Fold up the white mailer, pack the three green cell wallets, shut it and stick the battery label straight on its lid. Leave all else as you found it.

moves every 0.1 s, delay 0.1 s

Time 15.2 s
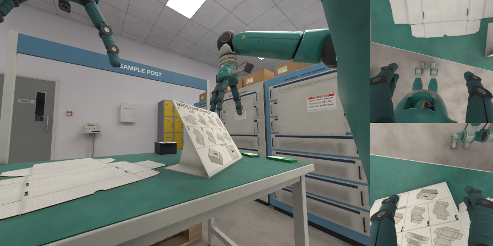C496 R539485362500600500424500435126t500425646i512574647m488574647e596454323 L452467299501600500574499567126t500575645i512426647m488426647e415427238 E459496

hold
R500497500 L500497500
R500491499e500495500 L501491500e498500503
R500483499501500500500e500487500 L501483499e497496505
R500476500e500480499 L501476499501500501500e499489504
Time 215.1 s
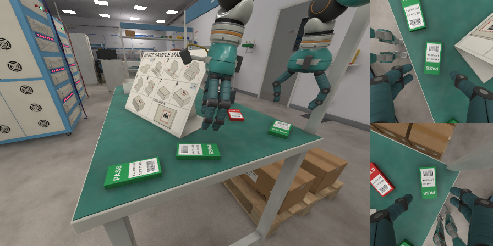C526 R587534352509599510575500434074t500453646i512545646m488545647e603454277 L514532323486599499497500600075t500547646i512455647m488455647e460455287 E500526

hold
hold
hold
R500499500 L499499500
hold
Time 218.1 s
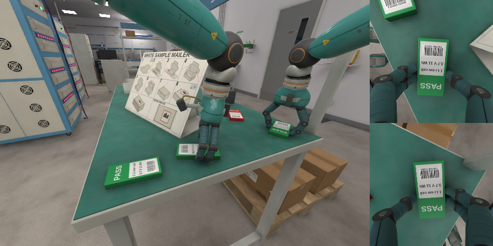C526 R586559353509599510576499435053t500464645i512534646m488535646e597469281 L512557324486599499499500600052t500535645i512466646m488465646e462471288 E500526

Rt500518496i500486498m500487498 Lt500484497i500515497m500514498
Ri500485497
R500499500m500487498 L500499501
R500493500 L500491501i500515497m500513498
R500485500 L500480501
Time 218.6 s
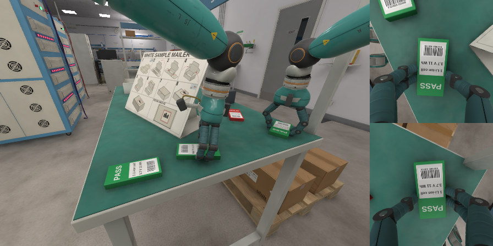C526 R586558353509599510576500435050t500466645i512534646m488534646e598468281 L512556324486599500499500600051t500534645i512467646m488466646e462470288 E500526

R500473500 L500466500
R500465499e504477496 L497456499500501500500
R498458497500499500500e506472493 L488448496500508500500
R495454492500497500500e510470490 L476448492499516500500e469457499
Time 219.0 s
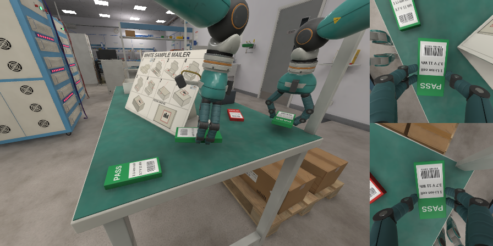C526 R585544353509599511576500435050t500466645i512534646m488534646e600459279 L510538323486599501504499600051t500534645i512467646m488467646e456458288 E500526

R488456481500492500500e516468484 L463458487499526500500e454461497
R482460470500488500500 L453469484500533500500
R477468460499484500500 L447478482500537500500
R473475455499482500500 L446482482499537501500
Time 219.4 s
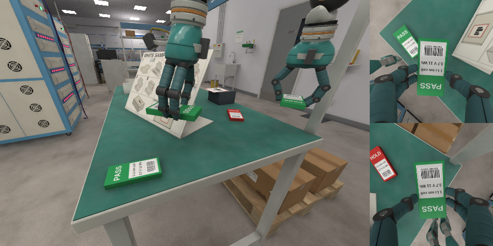C526 R578527341507599512586500449050t500466645i512534646m488534646e608446270 L491523317488599508548499588051t500534645i512467646m488467646e433443285 E500526

R472480453500481500500 L447483482499537501500
R471482452500480500500 L448483483499537500500
R471482452499480500500e511484481 L447483483499537500500
R472482455499481500500e507484484 L448484482499536501500
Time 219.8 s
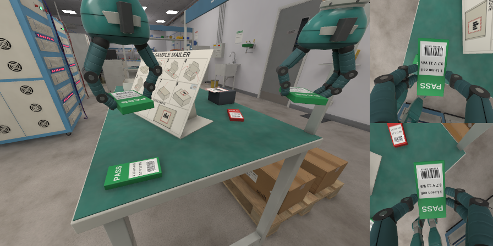C526 R566519320504599514597500475050t500466645i512534646m488534646e615439261 L468516309494599512587500549051t500534645i512467646m488467646e406439275 E500526

R475484460499484500500 L453485484500533501500
R480488465499486500500 L459488487500529500500e459499465
R484490474500489500500 L468490490499523500500e469499470
R488492481500492500500 L477493493499517501500e479499478
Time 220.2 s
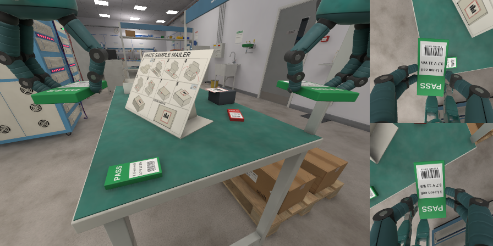C526 R557513305501599515600500496050t500466645i512534646m488534646e617435256 L451511303499599514600499508051t500534645i512467646m488467646e387438260 E500526

R494496489499495500500 L488497496499509501500
hold
hold
hold
